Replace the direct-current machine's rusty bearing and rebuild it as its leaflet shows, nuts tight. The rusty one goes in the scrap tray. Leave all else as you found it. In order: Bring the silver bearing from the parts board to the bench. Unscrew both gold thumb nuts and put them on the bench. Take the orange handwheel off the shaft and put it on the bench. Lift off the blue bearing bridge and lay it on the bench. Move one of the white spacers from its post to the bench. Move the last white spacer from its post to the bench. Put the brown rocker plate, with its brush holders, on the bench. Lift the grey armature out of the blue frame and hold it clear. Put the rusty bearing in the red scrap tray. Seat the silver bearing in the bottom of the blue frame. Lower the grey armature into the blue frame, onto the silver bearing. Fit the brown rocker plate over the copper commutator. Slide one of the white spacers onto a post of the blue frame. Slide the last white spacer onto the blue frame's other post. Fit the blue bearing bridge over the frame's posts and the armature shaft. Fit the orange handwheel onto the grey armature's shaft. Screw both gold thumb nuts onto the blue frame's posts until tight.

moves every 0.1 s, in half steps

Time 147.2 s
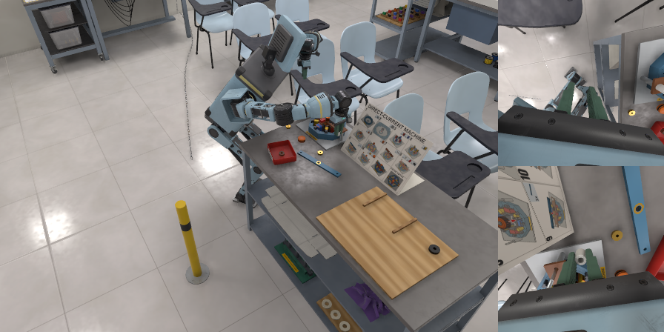C542 R604814666500600500414500449019e529772655 L570801793500600500513500401025e592768863

R534428556
R534438556
R531454550
R521480536
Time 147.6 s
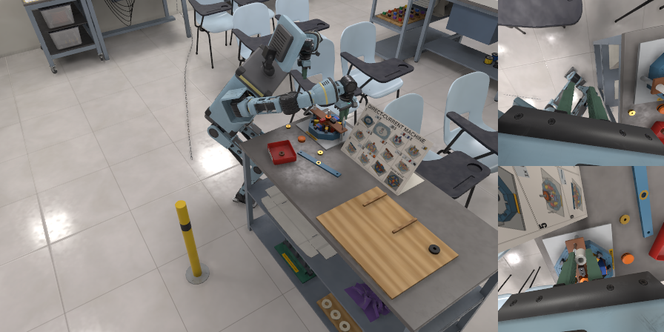C542 R611801678500600500414500449019e538766670 L570801793500600500513500401025e592768863

R513502521
R506518507
R502524501
R500516500
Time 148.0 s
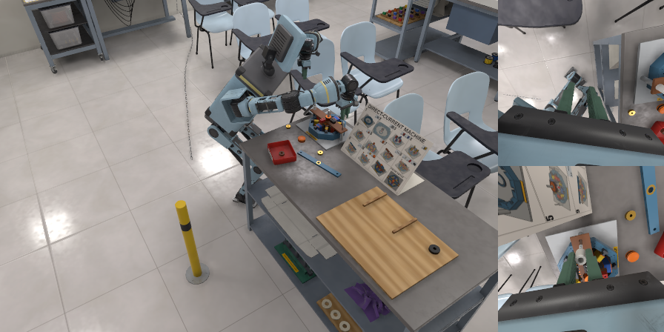C542 R613803680500600500414500449019e539768672 L570801793500600500513500401025e592768863

R500504500
R500500500
hold
R500502500
R500510500
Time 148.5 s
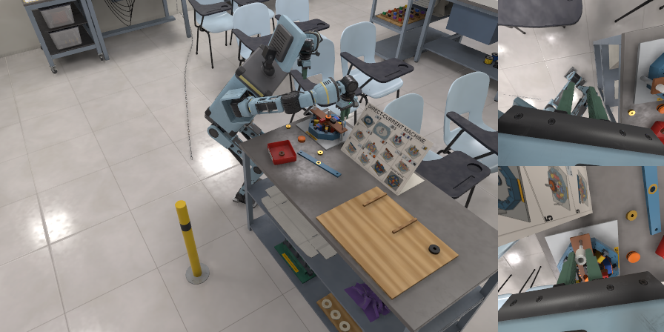C542 R613804680500600500414500449019e539768671 L570801793500600500513500401025e592768863

R498518500
R498528500
R500534500
R500532500
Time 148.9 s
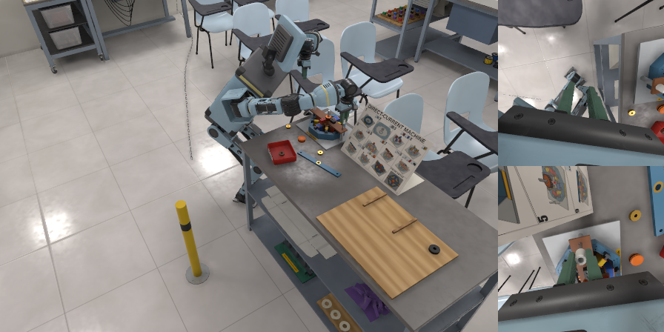C542 R613810681500600500414500449019e538770669 L570801793500600500513500401025e592768863

R500522500
R500512500
hold
hold
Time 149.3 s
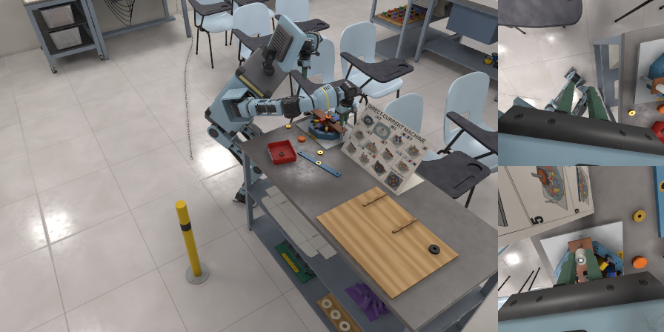C542 R613813681500600500414500449019e538772668 L570801793500600500513500401025e592768863

hold
R500508500
R500516500
R500526498
R500532498
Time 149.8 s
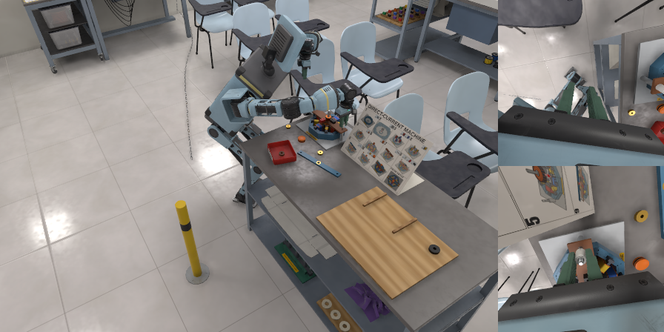C542 R613816680500600500414500449019e538773667 L570801793500600500513500401025e592768863

R500528500
R500518500
R500508500
hold
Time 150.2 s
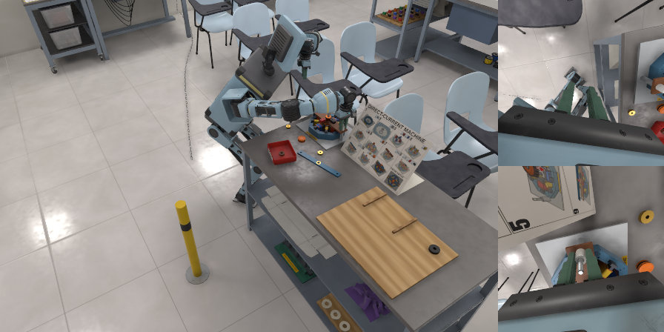C542 R613820680500600500414500449019e538775665 L570801793500600500513500401025e592768863

L500500500
hold
R500504500500500500512
hold
hold
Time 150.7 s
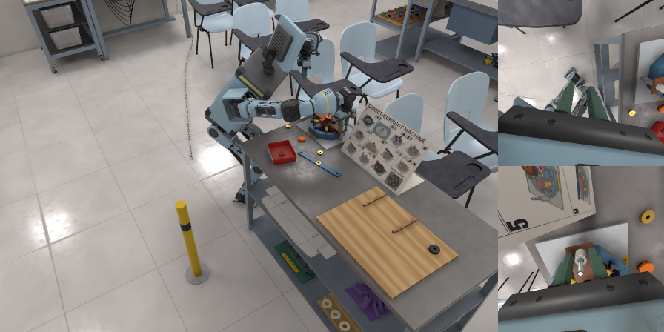C542 R613821680500600500414500449031e538776665 L570801793500600500513500401025e592768864

hold
R500496500
R500488500
R500476502
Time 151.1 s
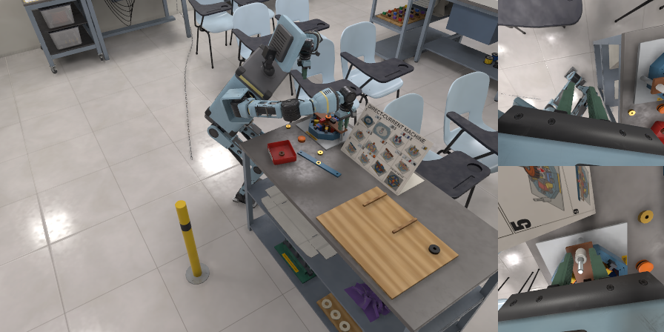C542 R613819680500600500414500449031e538775665 L570801793500600500513500401025e592768864

R500460502
R500448500
R500444498
R494446493500500500517
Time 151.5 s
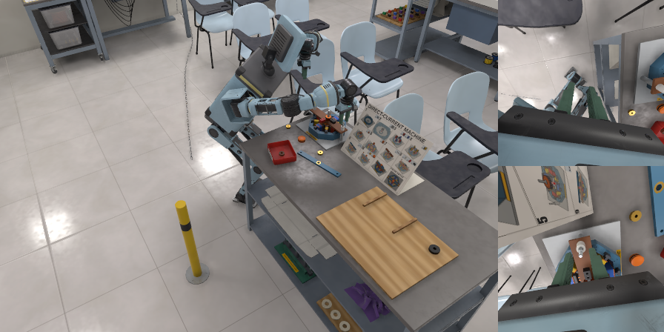C542 R613808680500600500414500449033e538770669 L570801793500600500513500401025e592768864

R483464479500498500500
R468484462500496500500e473486463
R453506443500494500500e454492439
R444520431500492500500e445504427
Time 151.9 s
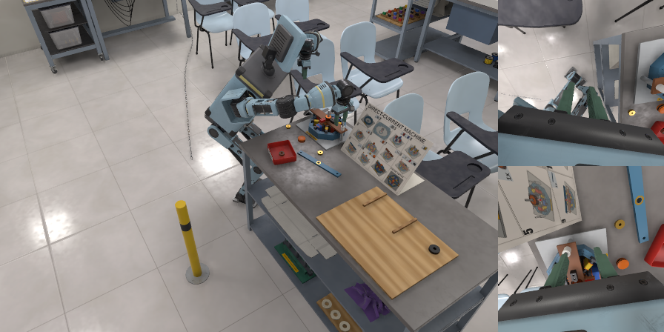C542 R604806670500600500416500445048e532767661 L570801793500600500513500401025e592768863

R444536431500490502500
R447546435500490502500
R447552435500492500500
R447550435502492500500
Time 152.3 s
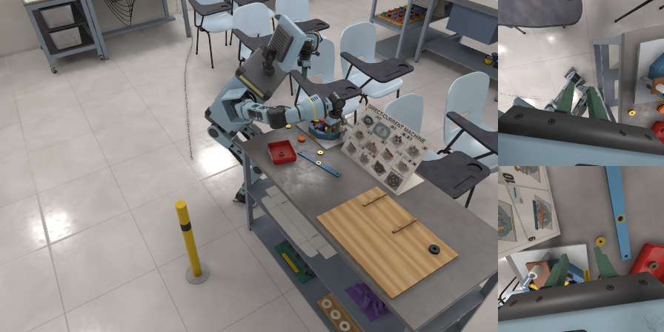C542 R593816656500600500420500440048e519772646 L570801793500600500513500401025e592768864

R445554435502492500500
R447554435500492500500
R448552436500490502500
R450552438500490500500
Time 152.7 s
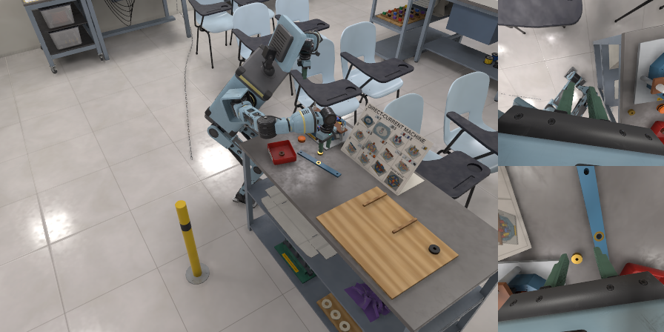C542 R581828641500600500425500434048e506779636 L570801793500600500513500401025e592768864

R456548447500494500500
R465542459500496500500
R482536478
R494528493498498500500
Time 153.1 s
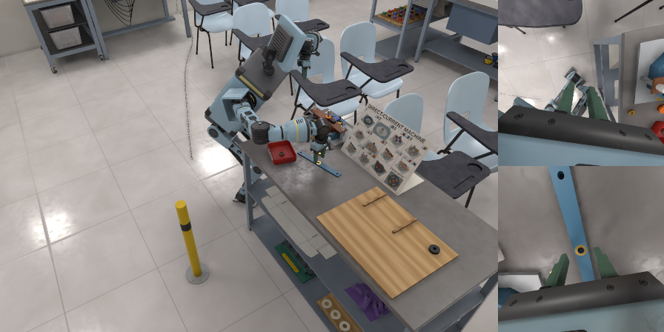C542 R575837634500600500427500432048e498785632 L570801793500600500513500401025e592768864

R500514500e500498498
hold
hold
R500500500
R500502500
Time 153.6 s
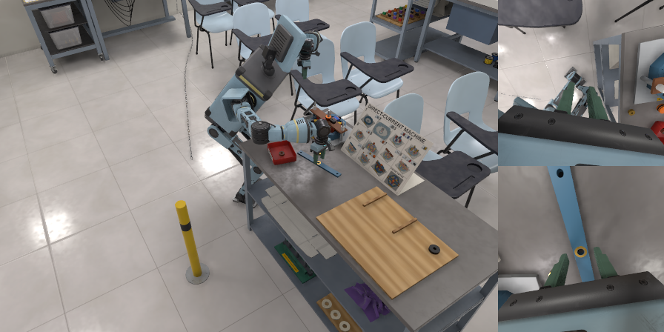C542 R574838634500600500427500432048e498784632 L570801793500600500513500401025e592768863

R500510500
R500520502
R499526502
R498526500
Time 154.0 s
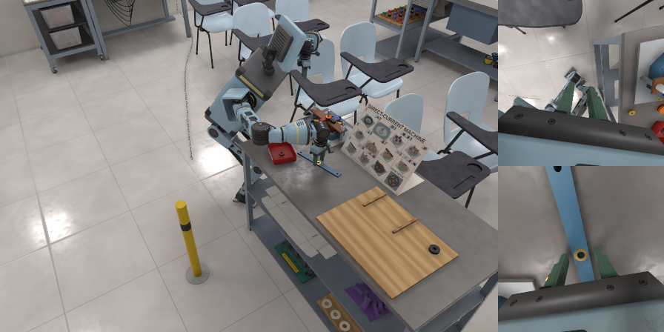C542 R574842634500600499427500432048e498786631 L570801793500600500513500401025e592768863

R500514500
R500504500
hold
R500500500500500500472
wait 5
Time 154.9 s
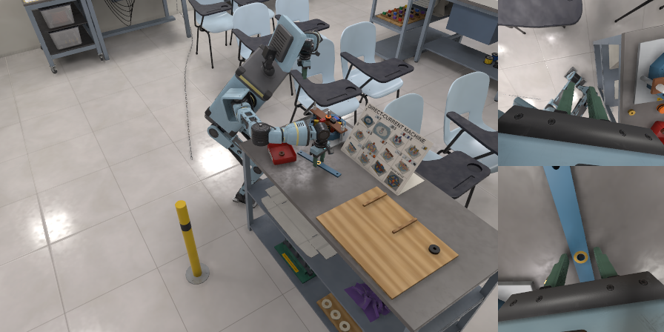C542 R574843634500600499427500432046e498787631 L570801793500600500513500401025e592768863

hold
hold
hold
hold
R500494500
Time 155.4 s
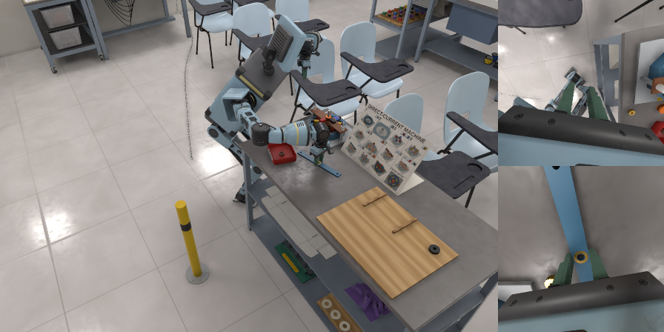C542 R574843634500600499427500432030e498787631 L570801793500600500513500401025e592768863

R500482502
R506468515
R511456538500502500500
R518448559500506500500
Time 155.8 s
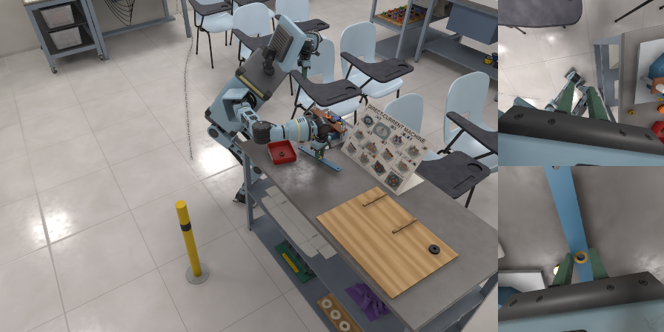C542 R576836640500600500426500433030e499784632 L570801793500600500513500401025e592768863

R524448574500508500500
R526450584500506500500e539466524
R525452587500506500500
R524450585500508500500
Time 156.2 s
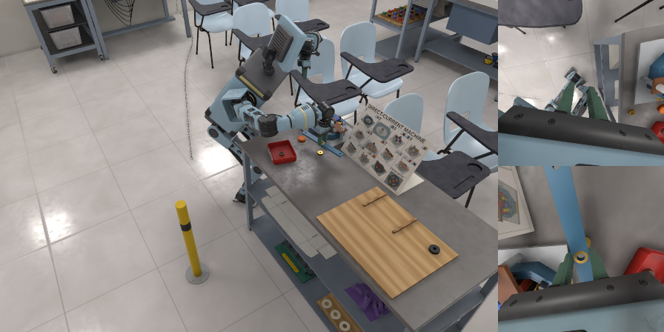C542 R582825658500600499422500437030e507778637 L570801793500600500513500401025e592768863

R524450585502506500500
R526450584502506500500
R526450584500508500500
R526450584500508500500
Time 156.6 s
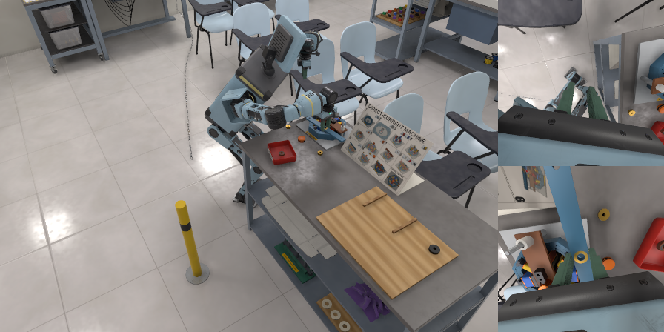C542 R588814677500600500419500442030e517772645 L570801793500600500513500401025e592768863

R524450585500506500500e545464551
R527450586500506500500e540460556
R527452586500506500500
R523458581500506500500
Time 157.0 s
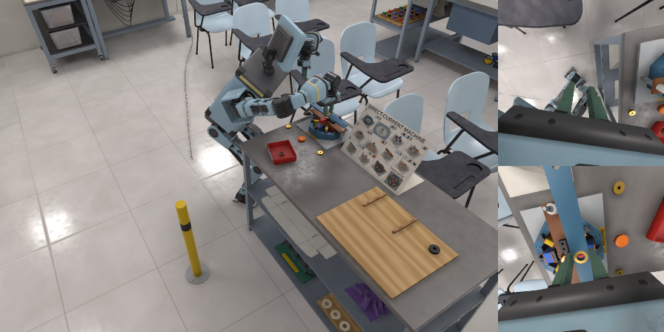C542 R593805694500600500416500445030e527764657 L570801793500600500513500401025e592768863

R522462573500506500500
R518478557500504500500
R511498536500502500500
R504514518
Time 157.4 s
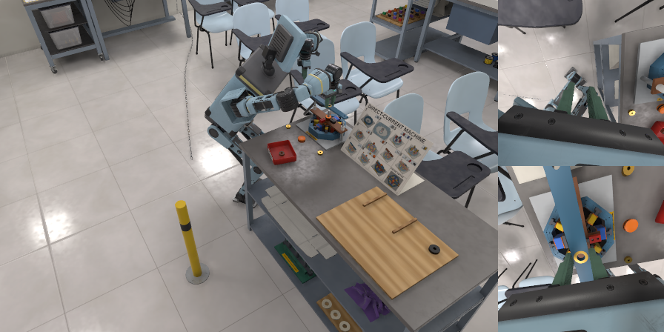C542 R597801707499600500414499448030e533761667 L570801793500600500513500401025e592768863

R501522506
R500518500
R500508500
hold
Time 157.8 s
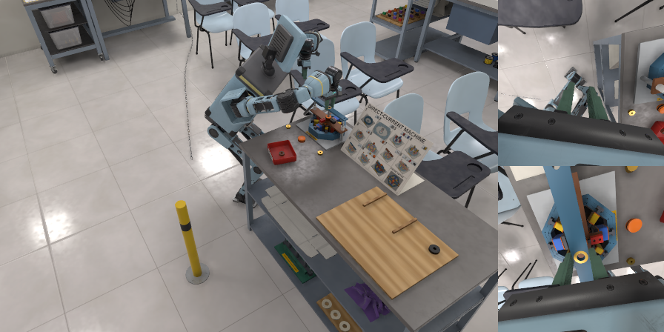C542 R597804707499600500414499448030e533763666 L570801793500600500513500401025e592768863

hold
hold
R500506500
R500516500
R500524500
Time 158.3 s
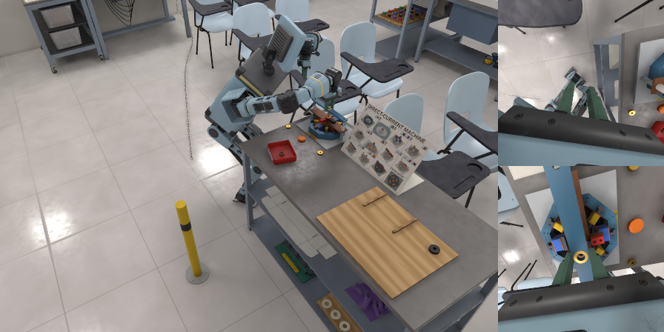C542 R597806707499600500414499448030e534763666 L570801793500600500513500401025e592768863

R500528500
R500534502
R500534502
R500528500
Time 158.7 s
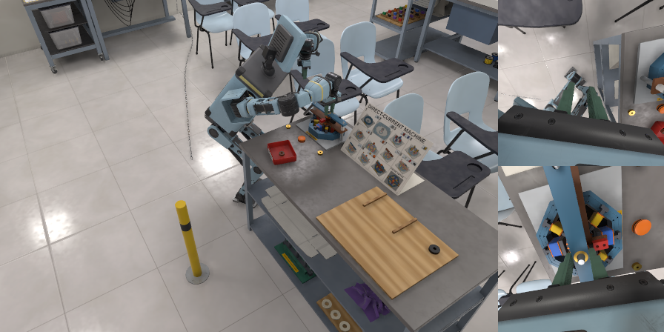C542 R597813707499600500414499448030e534767665 L570801793500600500513500401025e592768863

R498518500502500500500
R498512500
hold
hold
R498504500
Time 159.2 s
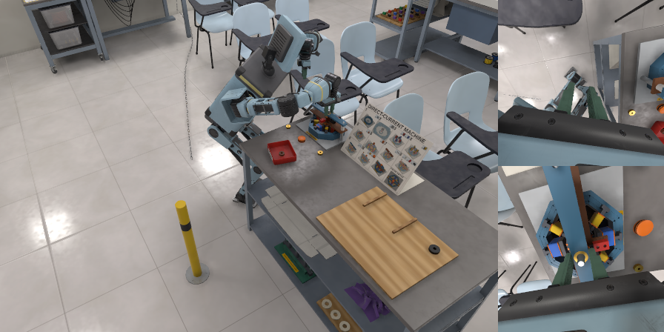C542 R597814707501600499414500448030e534767664 L570801793500600500513500401025e592768863

R498496500505502503500
R499490502
R498484500505500503500
R499494502
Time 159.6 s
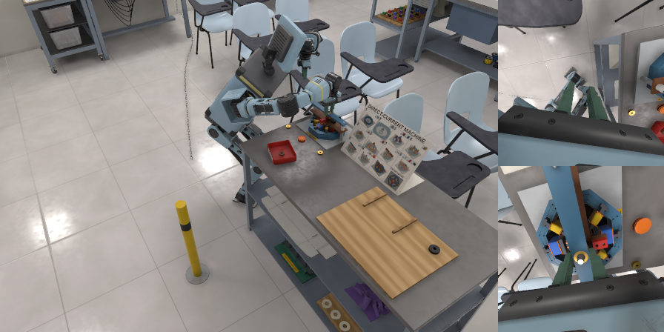C542 R597812707499600502414500449030e534767664 L570801793500600500513500401025e592768863

R500508502
R500516500
R498516500
hold
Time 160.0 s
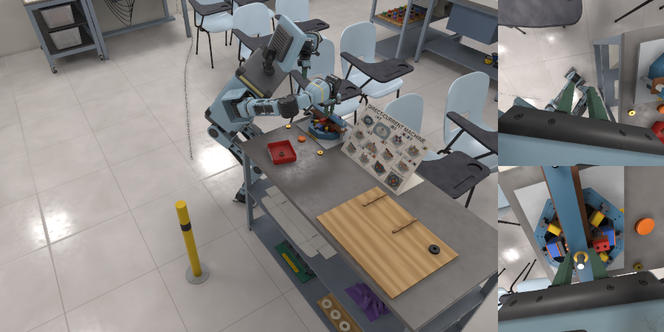C542 R597815707499600502414500449030e534768663 L570801793500600500513500401025e592768863

hold
R500502500500500500513
hold
R500502500
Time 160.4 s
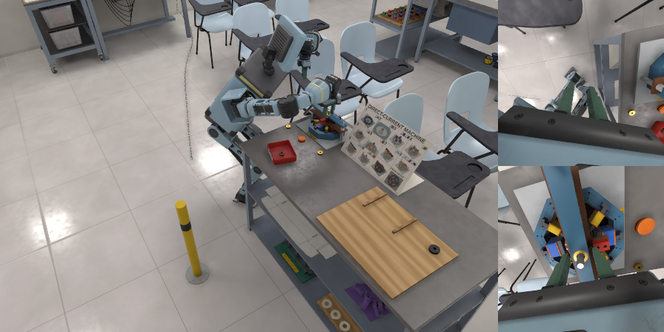C542 R597816708499600503414500449043e534769663 L570801793500600500513500401025e592768863

hold
R500498500
R500488500
R500474500
R500456500
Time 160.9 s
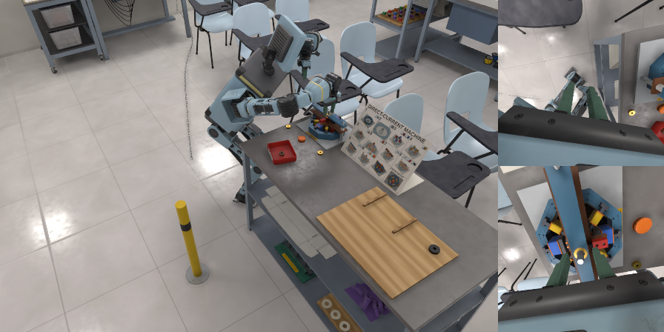C542 R597812707499600503414500449043e534768664 L570801793500600500513500401025e592768863

R498446499500500500517
R486454491500494500500
R469470483498486499500
R450492473498476499500
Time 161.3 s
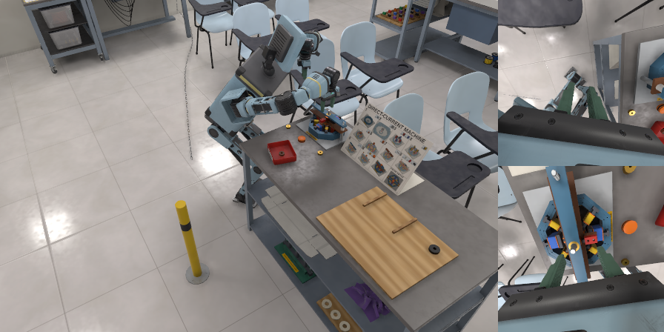C542 R593803706499600502417501444060e531763663 L570801793500600500513500401025e592768863

R438508465500468500500e454500447
R436526466500466500500
R439538467500464500500
R445546470500464500500
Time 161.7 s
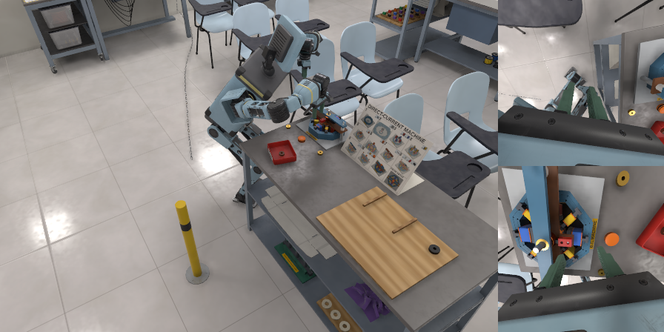C542 R578810697500600501437501423060e521766650 L570801793500600500513500401025e592768864

R448552471500464500500
R450554473500464500500
R450554473498466500500
R448554473498466500500
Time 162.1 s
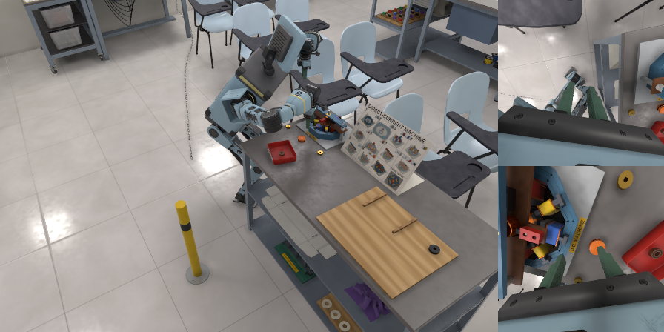C542 R567822691500600500460500408060e512774641 L570801793500600500513500401025e592768864

R450554473500464502500
R455550476500468500500
R462546480500474500500
R476540487500484500500
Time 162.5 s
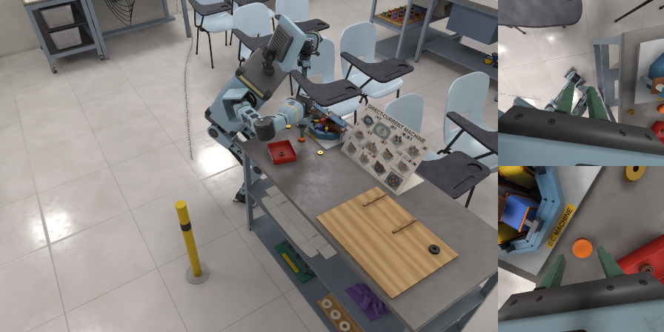C542 R558831687500600500480500402060e502781634 L570801793500600500513500401025e592768864

R493530496500492500500
R500516500498476500500e502500501
R500506500499452502500
R500500500500428500500
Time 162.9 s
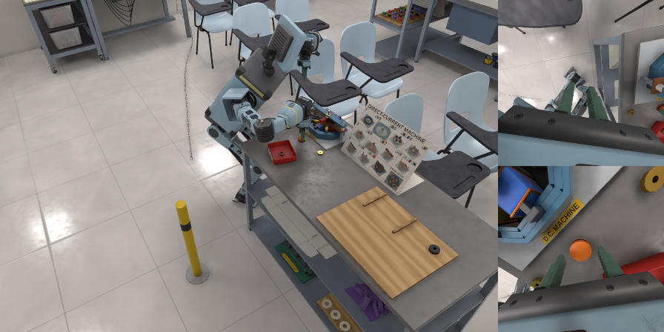C542 R557836686500600500508500400060e502783633 L570801793500600500513500401025e592768864

R500500500502412500500
R500500500500406500500e502504500
R502500500500406500500
R500498500500404500500
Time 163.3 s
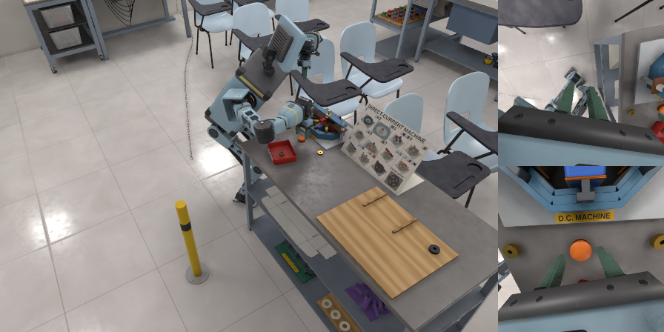C542 R557836686500600500572500431060e502785633 L570801793500600500513500401025e592769863

R500498500500404500500
R500500500500404500500e500502500
R500500500500408500500
R500500500500420500500
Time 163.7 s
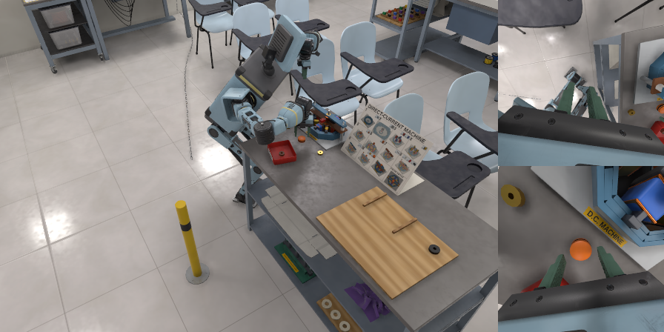C542 R557835686501600500600499495060e502786633 L570801793500600500513500401025e592768864

R500502500500440502500
R500502500500466500500
hold
R500498500
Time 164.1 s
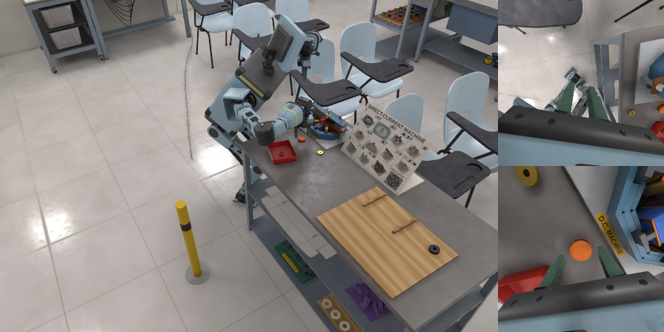C542 R557836686501600500599499517060e502787633 L570801793500600500513500401025e592768864

hold
hold
hold
R500508500
R500516500
